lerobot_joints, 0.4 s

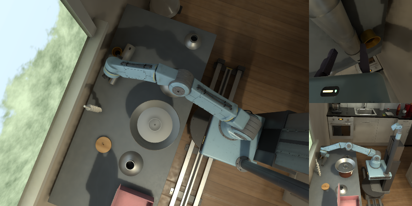R joints 13 67 30 43 -79 80 94, 803 -122 825, 21 -40 -89, 95 -13 28, 58. Torso joints 411. Base. Camera 492 143 1950, 3 -10 -99, -94 -33 0
{"j1.pos": 13.1, "j2.pos": 67.3, "j3.pos": 30.2, "j4.pos": 42.8, "j5.pos": -78.8, "j6.pos": 80.1, "j7.pos": 94.3, "grip.pos": 81, "t1.pos": 410.7, "forward.pos": 0.0, "left.pos": 0.0, "turn_left.pos": 0.0}

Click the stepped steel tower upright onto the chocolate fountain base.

{"j1.pos": 13.4, "j2.pos": 70.2, "j3.pos": 30.3, "j4.pos": 40.9, "j5.pos": -79.3, "j6.pos": 78.3, "j7.pos": 94.7, "grip.pos": 81, "t1.pos": 411.0, "forward.pos": 0.1, "left.pos": 0.2, "turn_left.pos": 0.0}
